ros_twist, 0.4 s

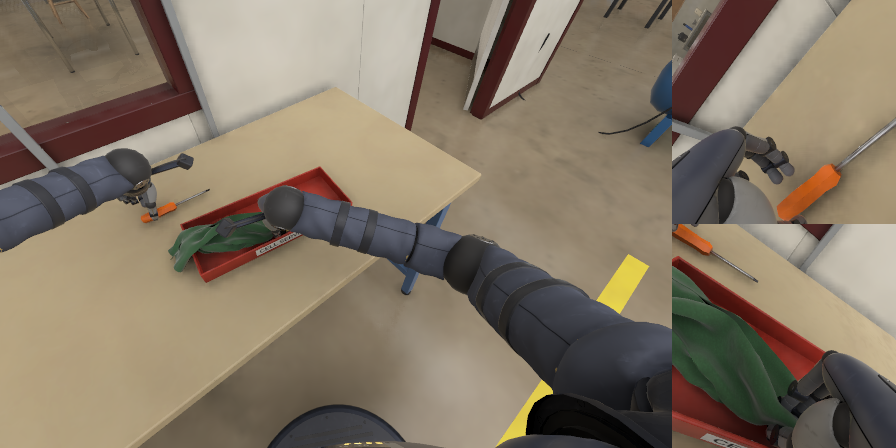R 564 61 26, 5 2 -100, 97 25 5, 0, tips 15 35 125, 21 51 126, 3 49 126, -12 47 121, -28 88 110. L 671 358 33, -6 16 -98, -89 -46 -2, 38, tips 15 -20 124, 24 -74 125, 7 -74 125, -10 -40 66, -21 -39 60. Base. Camera 125 -12 585, 61 -10 -79, -16 -99 0

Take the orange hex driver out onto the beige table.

right_twist: {linear: {x: 0.000, y: 0.000, z: 0.000}, angular: {x: 0.00, y: 0.00, z: 0.00}}
right_gripper: {position: 0.000}
right_thumb: {thumb_x: 0.000, thumb_y: 0.000, thumb_z: 0.000}
right_index: {index_x: 0.000, index_y: 0.000, index_z: 0.000}
right_middle: {middle_x: 0.000, middle_y: 0.000, middle_z: 0.000}
right_ring: {ring_x: 0.000, ring_y: 0.000, ring_z: 0.000}
right_little: {little_x: 0.000, little_y: 0.000, little_z: 0.000}
left_twist: {linear: {x: -0.087, y: -0.031, z: 0.111}, angular: {x: -0.08, y: -0.06, z: -0.11}}
left_gripper: {position: 0.043}
left_thumb: {thumb_x: 0.001, thumb_y: 0.005, thumb_z: 0.000}
left_index: {index_x: 0.000, index_y: -0.005, index_z: 0.000}
left_middle: {middle_x: 0.000, middle_y: -0.004, middle_z: 0.000}
left_ring: {ring_x: 0.000, ring_y: 0.000, ring_z: 0.000}
left_little: {little_x: 0.000, little_y: 0.000, little_z: 0.000}
cmd_vel: {linear: {x: 0.000, y: 0.000}, angular: {z: 0.000}}
